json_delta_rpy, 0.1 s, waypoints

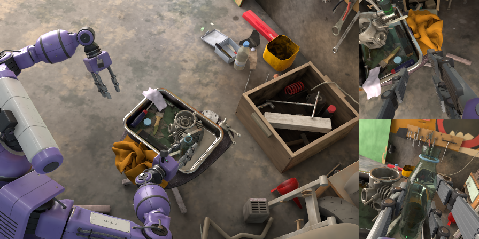R 797 -81 516, 93 33 -16, 34 -94 2, 45. L 634 283 557, 9 -66 -75, -99 -14 0, 44. Camera 251 -699 2062, 32 41 -85, 86 -50 9

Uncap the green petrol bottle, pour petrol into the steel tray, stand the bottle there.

{"right": {"position": {"x": -0.7, "y": -0.5, "z": -45.1}, "rotation": {"roll": 1.0, "pitch": -0.2, "yaw": 0.4}, "grip": 0.30}, "left": {"position": {"x": 0.1, "y": -0.1, "z": -0.3}}}
